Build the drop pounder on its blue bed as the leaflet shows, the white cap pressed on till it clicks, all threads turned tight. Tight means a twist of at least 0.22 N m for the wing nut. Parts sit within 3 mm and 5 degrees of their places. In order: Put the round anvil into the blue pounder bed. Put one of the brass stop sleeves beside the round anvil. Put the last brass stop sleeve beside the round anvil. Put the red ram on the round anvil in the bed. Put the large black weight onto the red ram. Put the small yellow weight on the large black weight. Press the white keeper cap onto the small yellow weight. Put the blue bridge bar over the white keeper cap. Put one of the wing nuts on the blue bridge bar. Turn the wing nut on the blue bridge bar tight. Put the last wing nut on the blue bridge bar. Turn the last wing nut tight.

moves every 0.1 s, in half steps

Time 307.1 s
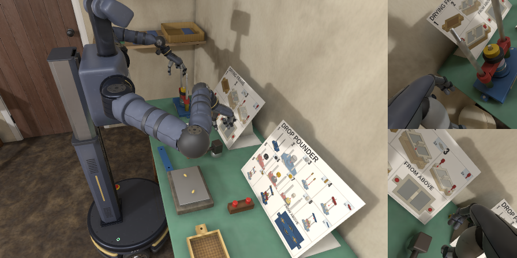C538 R541664466505599491595498532040t515519624i524575626m506574625r490540566l479539559e505613382 L480670618500600500401500516070t514496624i524411625m506411625r490460566l478461560e379607619

R529524396500516500500
R530522397502514501500
R532522395502514501500
R530524394500514500500
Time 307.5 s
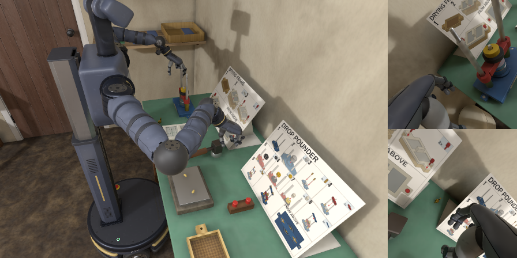C538 R547669444503600491598499522040t515519624i524575626m506574625r490540566l479539559e490614367 L480670618500600500401500516070t514496624i524411625m506411625r490460566l478461560e379607619

R530524394500514500500
R530524394502514501500
R532522395503514499500
R529522396501516498500
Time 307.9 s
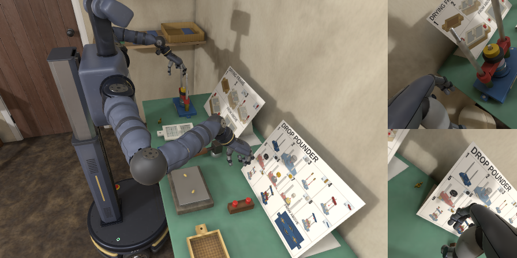C538 R553674421502600492599499512040t515519624i524575626m506574625r490540566l479539559e477613360 L480670618500600500401500516070t514496624i524411625m506411625r490460566l478461560e379607619

R529522396500516500500
R530524397500514500500
R532524395500514500500
R530522394502514501500
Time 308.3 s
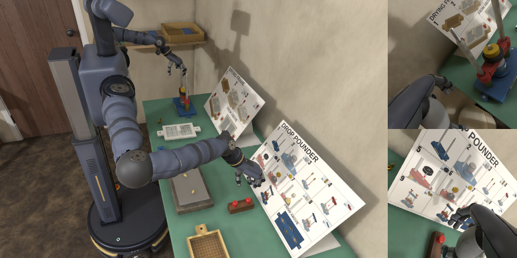C538 R559679398501600492600499500040t515519624i524575626m506574625r490540566l479539559e470612357 L480670618500600500401500516070t514496624i524411625m506411625r490460566l478461560e379607619

R529522396502514501500
R530522394501516498500
R532522395501514498500
R530522397500514500500
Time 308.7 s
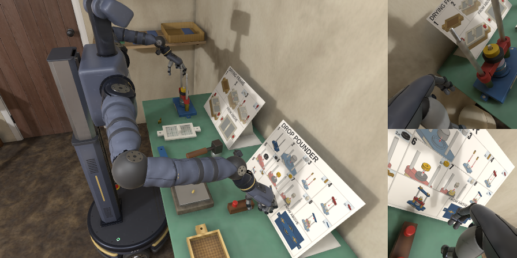C538 R566684375500600494599499490040t515519624i524575626m506574625r490540566l479539559e468612356 L480670618500600500401500516070t514496624i524411625m506411625r490460566l478461560e379607619

R530522397500514500500
R529524396500514500500
R530522394500516500500
R529522398500514500500e537510516
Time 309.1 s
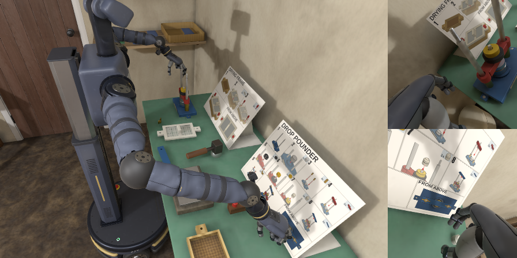C538 R571688356499600494598500481040t515519624i524575626m506574625r490540566l479539559e473615358 L480670618500600500401500516070t514496624i524411625m506411625r490460566l478461560e379607619

R526518412501512498500e539510517
R520514433501510498500e532508517
R510508464
R503502488
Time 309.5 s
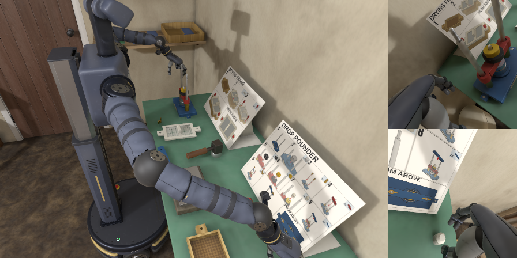C538 R576692338498600496596501473040t515519624i524575626m506574625r490540566l479539559e480616361 L480670618500600500401500516070t514496624i524411625m506411625r490460566l478461560e379607619

hold
hold
hold
hold
